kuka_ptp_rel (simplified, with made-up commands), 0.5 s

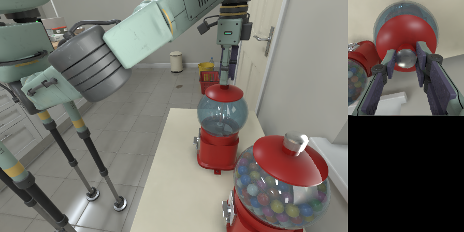R joints 17 108 -73 74 -76 111 -114, 743 214 331, 0 0 -100, 5 100 0, 30. Torso joints 602. Base. Camera 786 -268 520, -34 75 -57, 93 37 -6

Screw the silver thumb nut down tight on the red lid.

PTP_REL {A1 0.90, A2 2.30, A3 -2.80, A4 0.39, A5 3.03, A6 -2.38, A7 40.46}
GRIP(26.5)
